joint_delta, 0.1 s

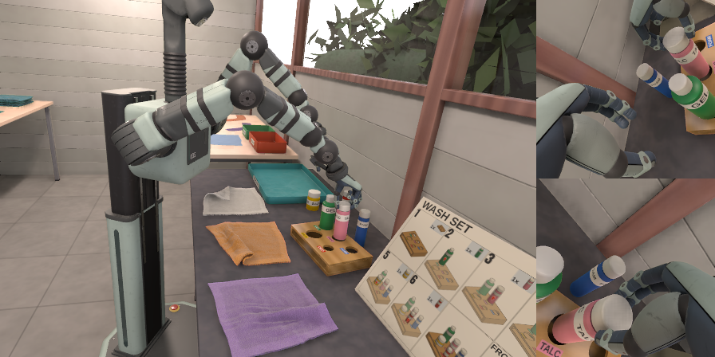R joints 126 -11 32 76 15 -12 -16, 598 65 162, 0 0 -100, 87 49 0, 31, tips 13 14 105, 20 58 105, 6 57 105, -9 36 46. L joints 155 -2 -11 117 -19 -3 -14, 513 209 219, 0 0 -100, -97 23 0, 38, tips 12 -14 105, 20 -65 106, 5 -64 106, -9 -34 55. Torso joints 716. Base. Camera 586 -918 578, -22 91 -34, 96 27 8

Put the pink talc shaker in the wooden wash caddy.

R495499498501499506500485t501523495i498487497m500490496r500500500 L500500500500500500500501t500500500i500500500m500500500r500500500 B500500500
